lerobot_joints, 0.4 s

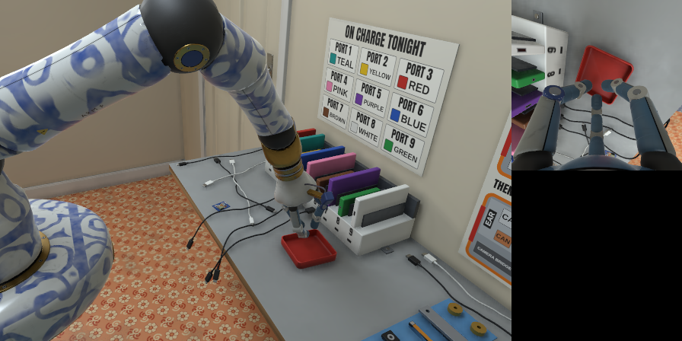R joints 27 56 41 97 105 -37 72, 633 -4 857, 33 -9 -94, -91 25 -34, 18, tips 0 -17 147, 14 9 147, -15 9 147. Torso joints 576. Base. Camera 198 -558 1367, 42 77 -47, 89 -46 4
{"j1.pos": 26.7, "j2.pos": 56.4, "j3.pos": 40.8, "j4.pos": 96.7, "j5.pos": 105.0, "j6.pos": -36.8, "j7.pos": 72.5, "grip.pos": 12, "thumb_x.pos": 0.0, "thumb_y.pos": -16.6, "thumb_z.pos": 146.6, "index_x.pos": 14.4, "index_y.pos": 8.6, "index_z.pos": 146.5, "middle_x.pos": -14.9, "middle_y.pos": 8.6, "middle_z.pos": 146.9, "t1.pos": 576.1, "forward.pos": 0.0, "left.pos": 0.0, "turn_left.pos": 0.0}

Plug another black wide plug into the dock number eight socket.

{"j1.pos": 23.6, "j2.pos": 61.2, "j3.pos": 35.7, "j4.pos": 95.5, "j5.pos": 98.4, "j6.pos": -32.6, "j7.pos": 78.8, "grip.pos": 13, "thumb_x.pos": 0.0, "thumb_y.pos": -16.9, "thumb_z.pos": 146.7, "index_x.pos": 14.3, "index_y.pos": 8.5, "index_z.pos": 146.5, "middle_x.pos": -14.5, "middle_y.pos": 8.8, "middle_z.pos": 147.0, "t1.pos": 576.1, "forward.pos": 0.0, "left.pos": -0.2, "turn_left.pos": 0.0}
